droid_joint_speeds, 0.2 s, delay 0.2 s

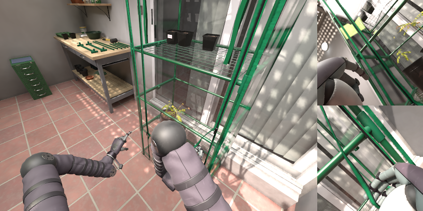R joints -44 66 -26 120 75 -73 79, 570 -189 673, 98 -9 -18, -9 -100 -1, 40, tips 15 12 139, 21 67 140, 4 67 140, -13 67 136, -27 70 121. L joints 43 69 21 104 -62 -68 -20, 703 228 546, 79 -36 -50, -46 21 -87, 82, tips 15 25 137, 15 -109 140, 7 -35 79, -9 -33 70, -22 -32 63. Torso joints 296. Camera 60 3 1355, 80 1 -60, 1 -100 0

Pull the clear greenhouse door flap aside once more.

[-0.01, 0.01, -0.01, 0.03, -0.04, 0.00, 0.04, 0.78, 0.000, 0.016, 0.000, 0.000, -0.013, 0.000, 0.000, -0.016, 0.000, 0.000, -0.016, 0.000, 0.000, -0.016, 0.000, 0.00, 0.00, 0.00, 0.00, 0.00, 0.00, 0.00, 0.29, 0.000, 0.000, 0.000, 0.000, 0.000, 0.000, 0.000, 0.000, 0.000, 0.000, 0.000, 0.000, 0.000, 0.000, 0.000, 0.000]
